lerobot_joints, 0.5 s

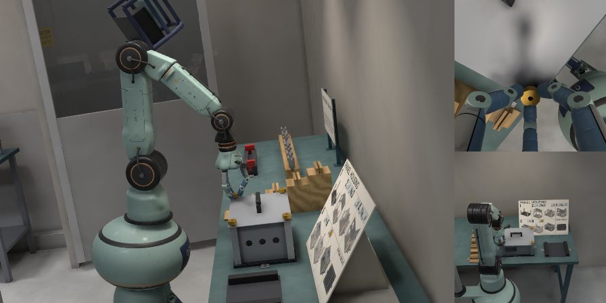R joints 5 -10 141 1 42 171, 256 -25 1013, 0 0 -100, -100 -6 0, 20, tips 0 -18 147, 16 9 147, -15 9 146. Torso joints 276. Base. Camera 393 -1929 1636, -7 97 -24, 99 4 -13
{"j1.pos": 5.5, "j2.pos": -10.3, "j3.pos": 140.6, "j4.pos": 1.1, "j5.pos": 41.6, "j6.pos": 170.6, "grip.pos": 14, "thumb_x.pos": 0.0, "thumb_y.pos": -18.1, "thumb_z.pos": 147.2, "index_x.pos": 16.4, "index_y.pos": 9.0, "index_z.pos": 147.2, "middle_x.pos": -15.1, "middle_y.pos": 8.5, "middle_z.pos": 146.3, "t1.pos": 275.7, "forward.pos": 0.0, "left.pos": 0.0, "turn_left.pos": 0.0}

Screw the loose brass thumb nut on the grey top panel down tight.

{"j1.pos": 5.5, "j2.pos": -10.3, "j3.pos": 140.5, "j4.pos": 1.2, "j5.pos": 41.7, "j6.pos": 170.3, "grip.pos": 26, "thumb_x.pos": 0.0, "thumb_y.pos": -26.2, "thumb_z.pos": 146.4, "index_x.pos": 23.2, "index_y.pos": 12.9, "index_z.pos": 146.3, "middle_x.pos": -22.3, "middle_y.pos": 13.4, "middle_z.pos": 146.6, "t1.pos": 275.7, "forward.pos": 0.0, "left.pos": 0.0, "turn_left.pos": 0.0}
